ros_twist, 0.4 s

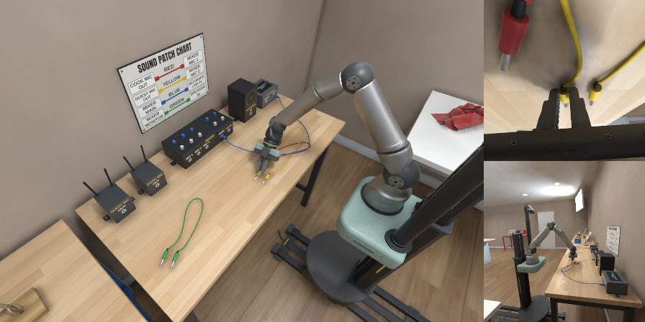R 514 191 17, -8 60 -80, -99 -14 -1, 13. Base. Camera 130 800 878, 42 -52 -74, -77 -63 1

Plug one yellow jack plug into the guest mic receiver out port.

twist: {linear: {x: 0.002, y: 0.002, z: 0.040}, angular: {x: 0.00, y: 0.00, z: 0.00}}
gripper: {position: 0.000}
cmd_vel: {linear: {x: 0.000, y: 0.000}, angular: {z: 0.000}}
